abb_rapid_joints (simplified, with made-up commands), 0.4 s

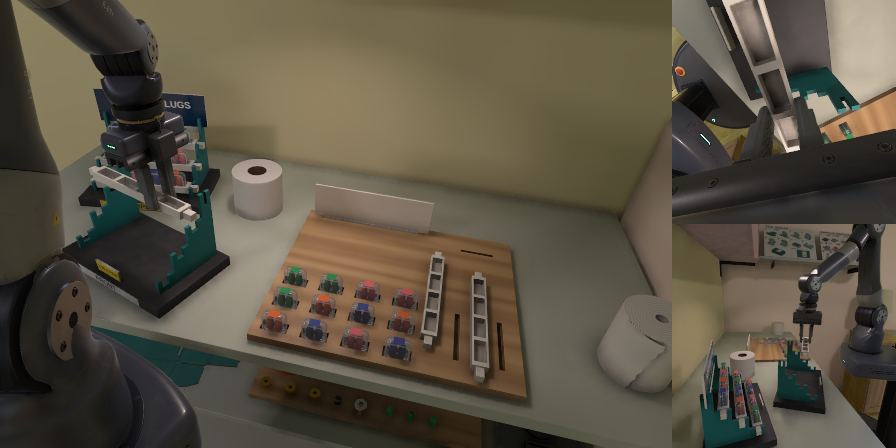R joints -31 21 106 -4 55 -57, 366 169 920, 0 -6 -100, 100 0 0, 24. Torso joints 463. Base. Camera -40 -365 1320, 72 39 -58, 50 -86 5
MoveAbsJ [-30.7,21.2,105.5,-3.6,55.0,-57.1], v10, fine, tool0;
g_MoveTo 24.2;
Set_torso [463.2];
Set_base [0.0,0.0,0.0];

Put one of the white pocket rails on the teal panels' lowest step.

MoveAbsJ [-38.7,31.3,111.3,-2.8,39.4,-47.3], v300, fine, tool0;
g_MoveTo 21.3;
